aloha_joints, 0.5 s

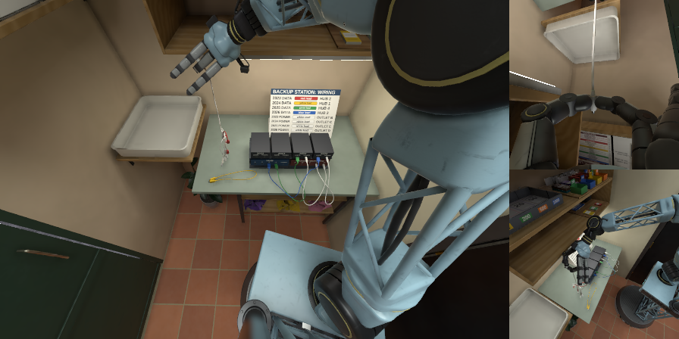R joints -46 15 -12 96 -119 -48 4, 571 583 582, 6 79 -61, -100 6 -2, 3, tips 0 -15 157, 30 126 156, 0 11 159, -30 126 155. Torso joints 599. Base. Camera 8 223 897, 53 16 -83, 28 -96 0
[-0.811, 0.258, -0.215, 1.677, -2.075, -0.839, 0.068, 0.02, 0.000, -0.015, 0.157, 0.030, 0.126, 0.156, 0.000, 0.011, 0.159, -0.030, 0.126, 0.155, 0.599, 0.000, 0.000, 0.000]

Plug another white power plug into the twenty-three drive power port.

[-0.806, 0.218, -0.203, 1.637, -2.023, -0.838, 0.105, 0.00, 0.000, 0.001, 0.146, 0.030, 0.126, 0.156, 0.000, -0.014, 0.141, -0.030, 0.126, 0.155, 0.599, 0.000, 0.000, 0.000]
